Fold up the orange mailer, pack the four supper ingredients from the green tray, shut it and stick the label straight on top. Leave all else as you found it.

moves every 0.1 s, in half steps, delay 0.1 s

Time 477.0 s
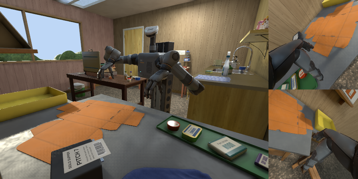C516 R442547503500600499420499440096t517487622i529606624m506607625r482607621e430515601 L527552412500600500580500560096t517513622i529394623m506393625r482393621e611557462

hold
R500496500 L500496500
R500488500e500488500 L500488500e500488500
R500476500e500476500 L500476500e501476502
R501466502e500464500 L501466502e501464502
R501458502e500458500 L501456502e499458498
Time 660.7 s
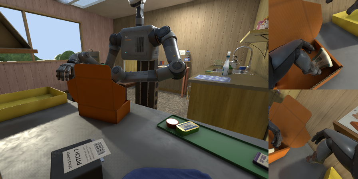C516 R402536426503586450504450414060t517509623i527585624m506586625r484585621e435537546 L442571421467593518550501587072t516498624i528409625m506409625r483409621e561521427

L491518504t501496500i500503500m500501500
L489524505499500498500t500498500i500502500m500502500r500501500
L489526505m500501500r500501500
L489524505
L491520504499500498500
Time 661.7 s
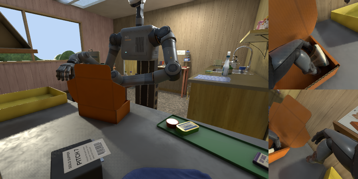C516 R402536426503586450504450414060t517509623i527585624m506586625r484585621e435537546 L439578422469594517550501586068t516496624i527411625m506411625r484411621e556524430

Lt500492500i499509500m500508500r501508500
Lt500488500i499512500m500512500r501511500
Lt500488500i499512500m500512500r501511500
Lt500489500i499512500m500512500r501512499
Lt500502500i499512500m500512500r501512499
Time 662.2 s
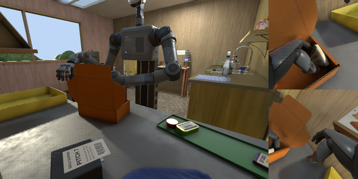C516 R402536426503586450504450414060t517509623i527585624m506586625r484585621e435537546 L439578422469593517550501586045t516487624i526426625m506424625r485421622e556524430

Lt501499500i500501500m500501500
Lt501491499i500502499m500501499r501509500
Lt501483499i500503499m500501499
Lt501483499i500506499m500504499r500503499
Lt500486498i500506499m500504499r500504499
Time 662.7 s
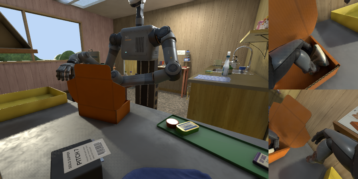C516 R402536426503586450505450414060t517509623i527585624m506586625r484585621e435537546 L439578422469594517550501586038t517484624i526431624m506428625r485428622e556524430

Lt500487498i500506499m500505499
Lt500488498m500505499r500503499
Lt500489498i500505499
Lt501488498i500505499m500504499
L502500499m500504499r500502499
L507498495498496494500
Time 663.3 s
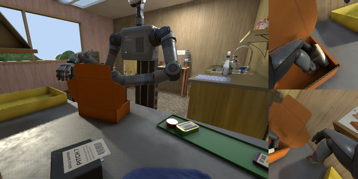C516 R402536426503586450504450414060t517509623i527585624m506586625r484585621e435537546 L439578422469593517550501586030t517480623i525435624m506431624r485427621e556524430

L510498490494490487500i500505499m500504499
L512498486492488481500r500501500
L513500484491488480500e476494490
L513504484489488478500m500504499
L512506486489488478500
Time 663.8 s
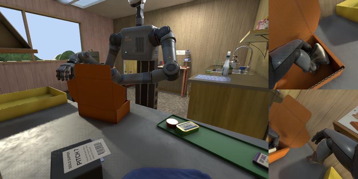C516 R402536427503586450504450414060t517509623i527585624m506586625r484585621e435537546 L442578419479597510543500590030t518479623i525435624m506431624r485426621e553523429

L511506488491488480500t500488498
L511508488492490481500
hold
L503502498499498496500
hold
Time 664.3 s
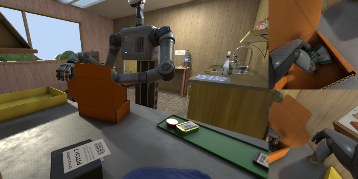C516 R402536426503586450504450414060t517509623i527585624m506586625r484585621e435537546 L445580416495600501535501594029t518479623i525435624m506432624r485426621e547523429

hold
Lt500489498
L500498500t499496500i500497501m500497501r500497500
L500496500t499510501i502483502m500485501r499488500
Lt499519500i502474500m500481500r499484500
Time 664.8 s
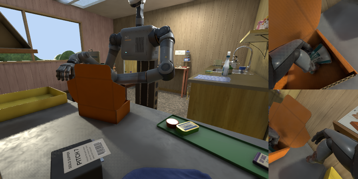C516 R402536426503586450504450414060t517509623i527585624m506586625r484585621e435537546 L445580416495600501535501594040t518483624i526428626m506425625r485420621e546523429

L500496500t499518499i502477499m500480499r499485499
Lt499514499i501485498r499490499
L500496500t500506499i500496499m500494499r500496500
L500496500t501500500m500499500
L500494500t500498500r500502500
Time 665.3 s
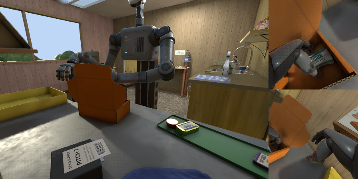C516 R402536426503586450504450414060t517509623i527585624m506586625r484585621e435537546 L445579416495600501535501594079t517502623i528406624m506406624r483405621e546523429

L500492500
L500490500
L502486499
L503470500
L506452501e505486487
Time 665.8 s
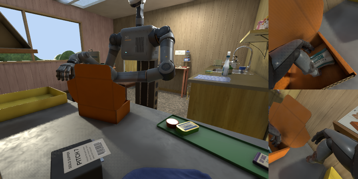C516 R402536426503586450504450414060t517509623i527585624m506586625r484585621e435537546 L445576416495600501535501594077t516500623i528407624m506406625r483407621e547523428

L509428499e505480479
L512410496e507480478
L532410490500496500500e521484481
L555426481500490500500e540486484
L578458472500486500500e563490492
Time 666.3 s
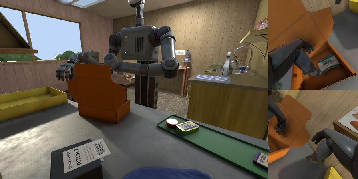C516 R402536426503586450504450414060t517509623i527585624m506586625r484585621e435537546 L450555415495600501533501595077t516500623i528407624m506406625r483407621e550518424

L595488465499482498500e580492502
L602504460500480497500e589490508
L599506460502480499500e589484511
L597506461500480500500e588480514
L600506461499480498500e588476517
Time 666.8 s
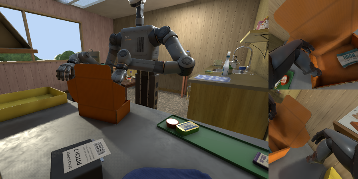C516 R402536426503586450505450414060t517509623i527585624m506586625r484585621e435537546 L476552405494600501516500599077t516500623i528407624m506406625r483407621e571515424

L600506461499482498500e585470520
L600506461502482499500e583462524
L598506462502480499500e579456525
L598508462499480498500e573450527
L600508461499480498500e571444528
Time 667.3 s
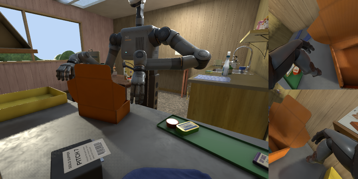C516 R402536426503586450505450414060t517509623i527585624m506586625r484585621e435537546 L503554395494600500498500600077t516500623i528407624m506406625r483407621e594506430

L598506462499480498500e564440528
L598506462499482498500e557434528
L598506462500482500500e548428527
L600506461502480499500e541424523
L598506462502480499500e531424520
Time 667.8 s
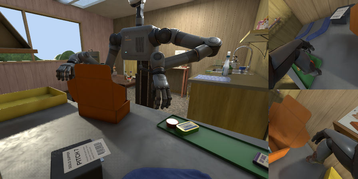C516 R402536426503586450505450414060t517509623i527585624m506586625r484585621e435537546 L533555383495600499479500598077t516500623i528407624m506406625r483407621e613484439

L600508461499480498500e525422519
L600508461499480498500
L598506462500482500500
L595506465500482500500e504428509
L576504473500484497500e497452502
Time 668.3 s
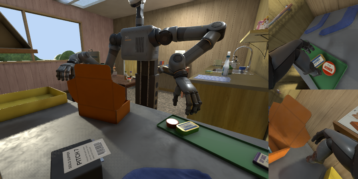C516 R402536426503586450504450414060t517509623i527585624m506586625r484585621e435537546 L557557374495600498464500593077t516500623i528407624m506406625r483407621e617467443

L554502479500488497500e500470503
L529502489e498486501
Le501492502
hold
hold
